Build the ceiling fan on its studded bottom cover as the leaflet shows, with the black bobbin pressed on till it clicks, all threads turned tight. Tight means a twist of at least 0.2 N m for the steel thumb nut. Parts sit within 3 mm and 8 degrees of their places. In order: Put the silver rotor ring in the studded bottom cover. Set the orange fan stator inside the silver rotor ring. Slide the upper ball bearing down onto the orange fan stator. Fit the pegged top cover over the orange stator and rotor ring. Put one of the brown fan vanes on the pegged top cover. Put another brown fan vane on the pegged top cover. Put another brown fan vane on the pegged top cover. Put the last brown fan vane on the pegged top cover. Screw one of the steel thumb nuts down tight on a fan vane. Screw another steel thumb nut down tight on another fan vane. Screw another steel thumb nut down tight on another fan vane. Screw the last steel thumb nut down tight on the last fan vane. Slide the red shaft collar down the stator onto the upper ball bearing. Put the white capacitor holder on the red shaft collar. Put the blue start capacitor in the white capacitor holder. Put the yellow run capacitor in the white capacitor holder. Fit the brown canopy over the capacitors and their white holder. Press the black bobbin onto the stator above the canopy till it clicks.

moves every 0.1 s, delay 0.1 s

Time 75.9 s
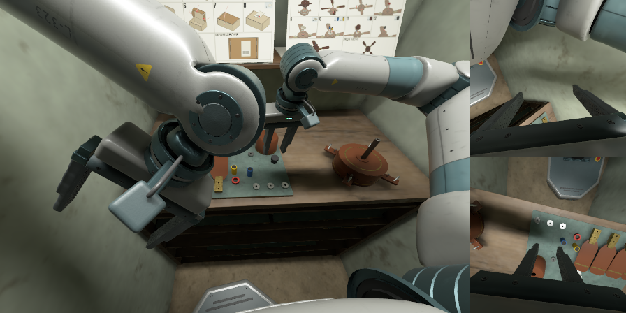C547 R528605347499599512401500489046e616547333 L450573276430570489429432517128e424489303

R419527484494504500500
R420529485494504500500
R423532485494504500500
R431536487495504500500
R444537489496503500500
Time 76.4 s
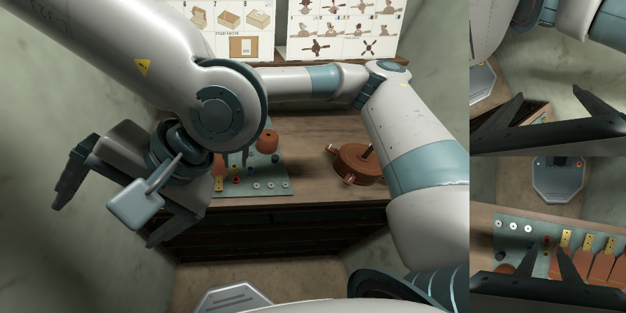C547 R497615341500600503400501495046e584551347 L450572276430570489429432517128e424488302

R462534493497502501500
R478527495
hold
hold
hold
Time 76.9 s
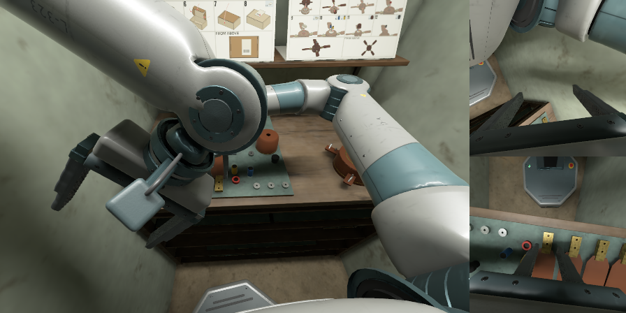C547 R485627339500600500400500497046e568559350 L450572276430570489429432517128e424488302

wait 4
R500500499
R501500499
hold
hold
hold
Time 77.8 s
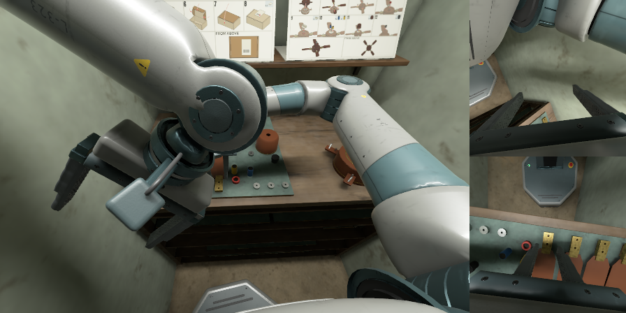C547 R485627339500600500400500497046e569560350 L450572276430570489429432517128e424488302

R501509499
R501518498
R502525498
R501524499
R501517499
hold
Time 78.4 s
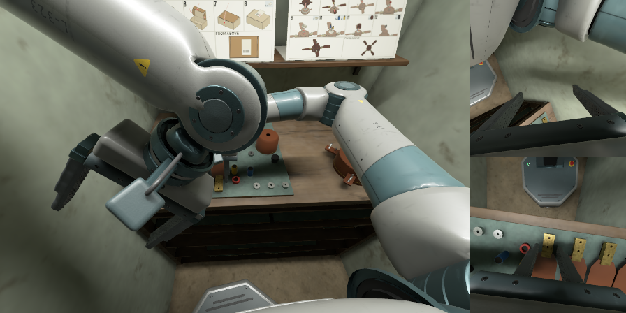C547 R485633339500600500400500497046e569564350 L450572276430570489429432517128e424488302

hold
hold
R500500499500500500460
R500500499500500500460
R500499499500500500469
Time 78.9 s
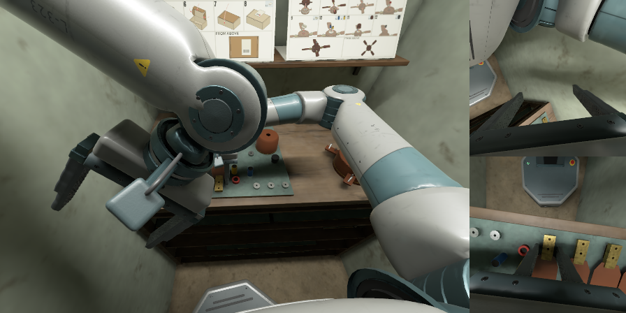C547 R485636339500600500400500497045e569566350 L450572276430570489429432517128e424488302

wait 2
R500495499
R500491499
R499488499
R499488499
R499491499
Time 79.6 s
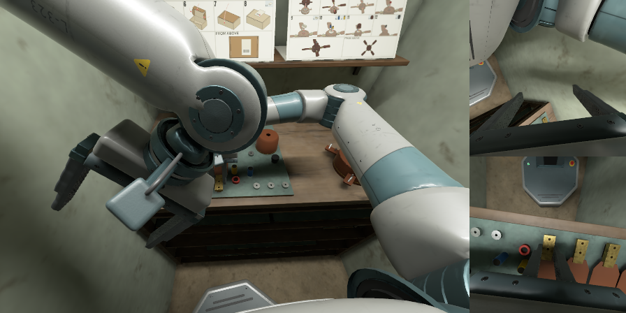C547 R485634339500600500400500497028e569565350 L450572276430570489429432517128e424488302

hold
hold
hold
R501489499
R504477499
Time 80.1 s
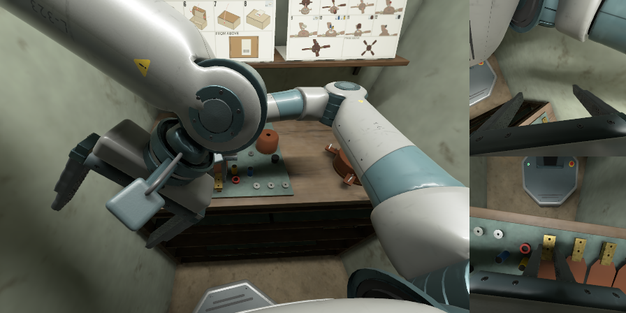C547 R485632339500600500400500497028e569564350 L450572276430570489429432517128e424488302

R513461501e513472500
R525450503501501500500e525467497 Le499500503
R543448508501503500500e544466492
R559454511500505500500
R572465515500508499500
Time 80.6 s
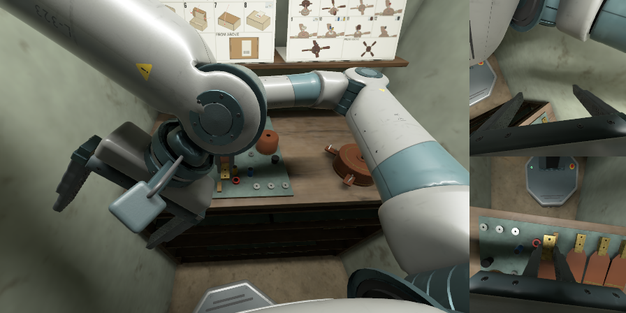C547 R494618341500600501400500498028e576555349 L450573276430570489429432517128e424488303

R579475518500511499500
R581484520500512499500
R582490521500513499500e576499465
R582495522500513499500e573501461
R582497522500513499500e568501458
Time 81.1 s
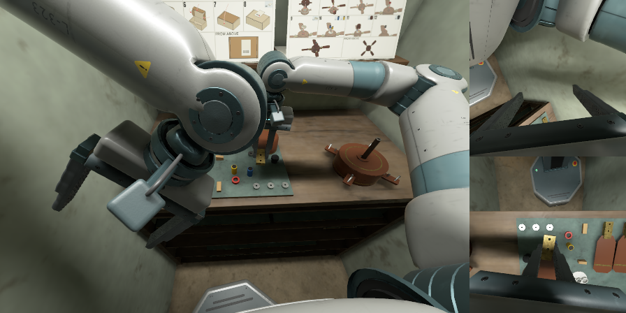C547 R524609348499600500401499513028e605551339 L450573276430570489429432517128e424489303

R582500523500513499500
R582501524500513499500
R581503525501513499500
R581504525501513499500
R581505525501513499500
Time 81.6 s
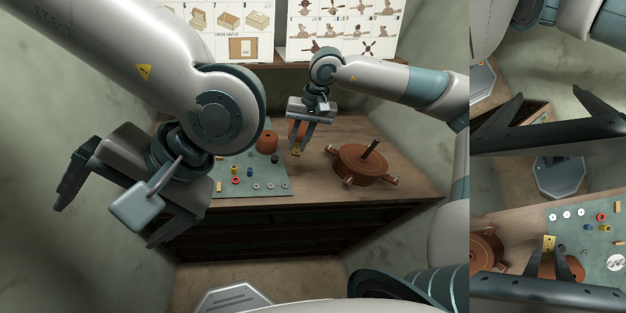C547 R557610358500600500405500530028e630553322 L450573276430570489429432517128e423489303

R581505526501513499500e534505461
R581505527501513499500e528501465
R580506527501513499500
R580506527501513499500
R580506528501513499500
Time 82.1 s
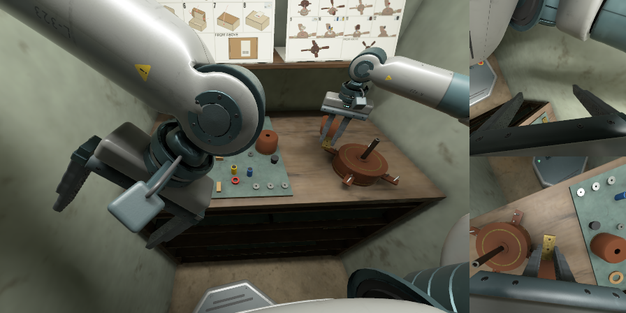C547 R585613367500600500411500545028e644554306 L450573276430570489429432517128e423489303

R580507529501513499500
R579507529501513499500
R579508529501513499500
R578509529501512499500
R573511528501511499500
